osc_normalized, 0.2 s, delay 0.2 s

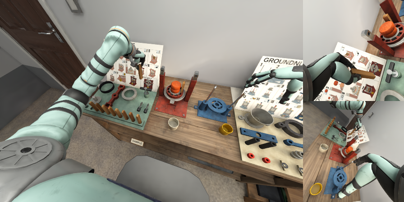R 466 -254 293, -1 0 -100, 50 87 0, 81, tips 13 -10 103, 18 89 104, 3 90 105. L 574 246 229, 9 19 -98, -92 39 -1, 5, tips 13 -27 104, 13 -52 105, 6 -37 53. Base. Head 18 46. Camera 150 25 568, 54 21 -82, 30 -95 -5

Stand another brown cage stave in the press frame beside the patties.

[0.000, -0.002, 0.000, 0.000, 0.000, 0.000, -1.00, 0.000, 0.000, 0.000, 0.000, 0.000, 0.000, 0.000, 0.000, 0.000, 0.139, -0.259, 0.056, -0.002, -0.001, -0.079, 1.00, 0.000, 0.000, 0.000, 0.000, 0.000, 0.000, 0.000, 0.000, 0.000, 0.000, 0.000, 0.000, 0.000, 0.000]
